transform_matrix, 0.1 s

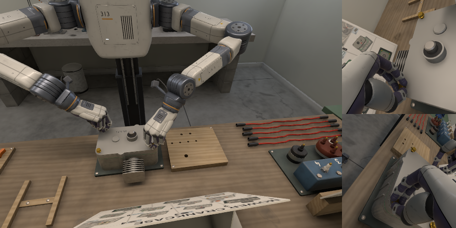R 456 -88 116, 1 4 -100, 1 100 4, 0, tips 15 41 123, 23 55 124, 5 54 123, -10 42 57, -22 42 51. L 558 106 116, 3 -3 -100, -63 77 -5, 0, tips 17 -41 122, 23 -57 124, 5 -54 123, -10 -42 56, -23 -41 51. Base. Camera 991 80 604, -76 14 -63, 16 99 3
right matrix: -1.000 0.011 0.006 0.456 0.011 0.999 0.043 -0.088 -0.006 0.043 -0.999 0.116; gripper: 0.000; thumb: 0.015 0.041 0.123; index: 0.023 0.055 0.124; middle: 0.005 0.054 0.123; ring: -0.010 0.042 0.057; little: -0.022 0.042 0.051
left matrix: -0.774 -0.632 0.032 0.558 -0.633 0.774 -0.033 0.106 -0.004 -0.046 -0.999 0.116; gripper: 0.000; thumb: 0.017 -0.041 0.122; index: 0.023 -0.057 0.124; middle: 0.005 -0.054 0.123; ring: -0.010 -0.042 0.056; little: -0.023 -0.041 0.051
base: 0.000 0.000 0.000

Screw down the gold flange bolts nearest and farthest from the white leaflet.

right matrix: -0.963 0.269 0.012 0.457 0.270 0.962 0.046 -0.086 0.001 0.048 -0.999 0.113; thumb: 0.016 0.046 0.121; index: 0.023 0.053 0.124; middle: 0.006 0.054 0.123; ring: -0.011 0.042 0.056; little: -0.022 0.041 0.051
left matrix: -0.908 -0.418 0.023 0.562 -0.419 0.907 -0.040 0.105 -0.004 -0.046 -0.999 0.113; thumb: 0.016 -0.043 0.121; index: 0.023 -0.056 0.124; middle: 0.006 -0.055 0.123; ring: -0.010 -0.043 0.056; little: -0.022 -0.041 0.051
